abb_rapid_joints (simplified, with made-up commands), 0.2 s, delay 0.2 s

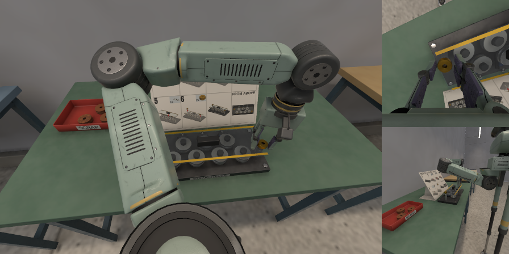R joints -22 110 73 123 64 93 97, 487 -261 107, 0 1 -100, 37 93 1, 38. Torso joints 619. Base. Head -7 49. Camera 234 -9 496, 66 -8 -75, -12 -99 0
MoveAbsJ [-21.7,110.2,72.9,123.1,63.9,92.8,96.9], v10, fine, tool0;
g_MoveTo 37.8;
Set_torso [619.2];
Set_base [0.0,0.0,0.0];
Set_head [-6.9,48.6];

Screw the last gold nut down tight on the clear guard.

MoveAbsJ [-22.1,110.7,73.1,123.2,63.6,92.1,44.5], v10, fine, tool0;
Set_base [0.0,0.1,0.0];
